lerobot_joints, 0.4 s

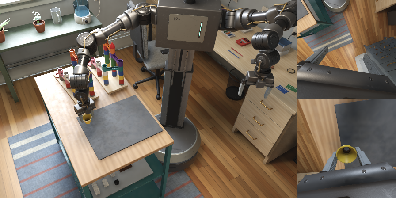R joints 71 53 -92 63 -70 -2 56, 514 -530 137, 1 0 -100, -69 72 0, 56. L joints 130 32 -129 91 -75 32 142, 539 329 476, 1 0 -100, 0 100 0, 110. Torso joints 915. Base. Camera 1524 -93 1368, -70 -6 -71, -11 99 3
{"right_j1.pos": 70.8, "right_j2.pos": 52.7, "right_j3.pos": -91.8, "right_j4.pos": 62.5, "right_j5.pos": -69.9, "right_j6.pos": -2.4, "right_j7.pos": 55.9, "right_grip.pos": 51, "left_j1.pos": 129.6, "left_j2.pos": 32.2, "left_j3.pos": -128.9, "left_j4.pos": 91.1, "left_j5.pos": -74.6, "left_j6.pos": 32.4, "left_j7.pos": 141.6, "left_grip.pos": 100, "t1.pos": 914.7, "forward.pos": 0.0, "left.pos": 0.0, "turn_left.pos": 0.0}

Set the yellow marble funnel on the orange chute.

{"right_j1.pos": 73.3, "right_j2.pos": 65.4, "right_j3.pos": -90.3, "right_j4.pos": 67.7, "right_j5.pos": -73.6, "right_j6.pos": -0.4, "right_j7.pos": 48.5, "right_grip.pos": 42, "left_j1.pos": 129.6, "left_j2.pos": 32.2, "left_j3.pos": -128.8, "left_j4.pos": 91.1, "left_j5.pos": -74.6, "left_j6.pos": 32.4, "left_j7.pos": 141.7, "left_grip.pos": 100, "t1.pos": 914.7, "forward.pos": 0.0, "left.pos": 0.0, "turn_left.pos": 0.0}
